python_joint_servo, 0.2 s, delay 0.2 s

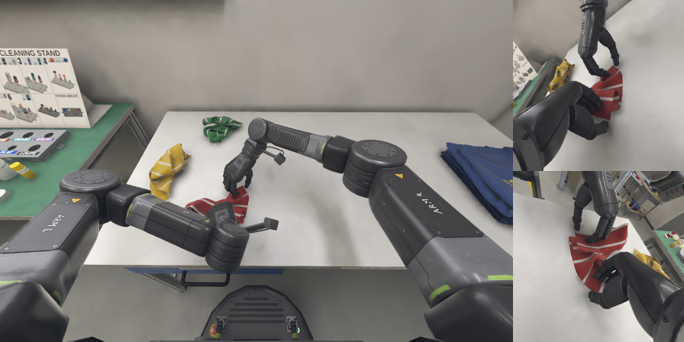R joints 79 6 -93 55 119 -73 -87, 470 55 815, 0 1 -100, -62 79 1, 26, tips 15 25 125, 21 66 126, 4 66 125, -12 66 122, -27 67 109. L joints 70 25 -106 132 22 -114 124, 339 83 817, 13 3 -99, -93 -34 -13, 29, tips 15 -23 124, 21 -67 125, 4 -66 125, -13 -67 121, -28 -68 109. Torso joints 275. Base. Head 0 47. Camera 96 0 1360, 64 0 -77, 0 -100 0
right.servo_j([1.381, 0.100, -1.624, 0.960, 2.081, -1.275, -1.523])
right.gripper.move(0.026)
right.move_thumb(0.015, 0.025, 0.125)
right.move_index(0.021, 0.066, 0.126)
right.move_middle(0.004, 0.066, 0.125)
right.move_ring(-0.012, 0.066, 0.122)
right.move_little(-0.027, 0.067, 0.109)
left.servo_j([1.220, 0.431, -1.842, 2.296, 0.379, -1.985, 2.172])
left.gripper.move(0.029)
left.move_thumb(0.015, -0.023, 0.124)
left.move_index(0.021, -0.067, 0.125)
left.move_middle(0.004, -0.066, 0.125)
left.move_ring(-0.013, -0.067, 0.121)
left.move_little(-0.028, -0.068, 0.109)
torso.move(0.275)
base.move(0.000, 0.000, 0.000)
head.move(0.000, 0.821)

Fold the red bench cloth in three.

right.servo_j([1.376, 0.097, -1.631, 0.952, 2.073, -1.271, -1.526])
right.gripper.move(0.010)
right.move_thumb(0.015, 0.033, 0.124)
right.move_index(0.021, 0.057, 0.126)
right.move_middle(0.004, 0.059, 0.125)
right.move_ring(-0.012, 0.058, 0.122)
right.move_little(-0.027, 0.059, 0.109)
left.servo_j([1.217, 0.429, -1.854, 2.285, 0.366, -1.983, 2.173])
left.gripper.move(0.024)
left.move_thumb(0.015, -0.021, 0.125)
left.move_index(0.021, -0.061, 0.125)
left.move_middle(0.004, -0.058, 0.125)
left.move_ring(-0.013, -0.060, 0.121)
left.move_little(-0.028, -0.060, 0.109)
